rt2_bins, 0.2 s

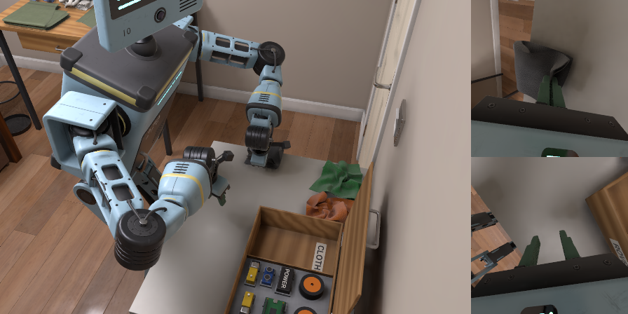R 322 -129 116, 8 25 -96, 94 -33 0, 40. L 400 168 21, 1 47 -88, 1 -88 -47, 3. Base. Camera 643 -932 1096, -22 69 -69, 96 29 -2

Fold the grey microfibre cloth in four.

0 128 128 128 128 128 128 162 128 128 129 127 130 128 223 128 128 128
